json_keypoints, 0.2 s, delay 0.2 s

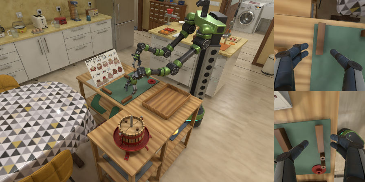R 690 20 862, 0 0 -100, -70 -72 0, 58, tips 0 -38 146, 12 37 147, -12 37 146. L 772 508 859, 23 23 -95, 72 -70 0, 58, tips 0 38 146, 12 -37 147, -12 -37 146. Base. Camera 781 1803 1844, -5 -80 -60, -100 4 2
{"right": {"points": [690.2, 19.7, 981.6, 717.7, 48.0, 861.7, 663.1, -8.2, 861.5], "thumb": [0.0, -38.3, 145.6], "index": [11.5, 37.3, 146.6], "middle": [-11.5, 37.0, 146.4]}, "left": {"points": [745.1, 480.3, 972.2, 800.3, 480.9, 858.7, 744.2, 535.6, 858.8], "thumb": [0.0, 38.3, 145.8], "index": [11.5, -37.2, 146.5], "middle": [-11.5, -37.1, 146.5]}, "base": [0.0, 0.0, 0.000]}

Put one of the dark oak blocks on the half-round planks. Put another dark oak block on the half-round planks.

{"right": {"points": [690.1, 19.6, 981.6, 717.8, 48.0, 861.7, 662.9, -8.4, 861.6], "thumb": [0.0, -39.1, 145.5], "index": [11.5, 37.9, 146.5], "middle": [-11.5, 37.2, 146.2]}, "left": {"points": [750.6, 485.4, 970.6, 807.5, 487.2, 857.8, 751.1, 542.1, 857.7], "thumb": [0.0, 38.6, 145.9], "index": [11.5, -37.5, 146.6], "middle": [-11.5, -37.4, 146.5]}}
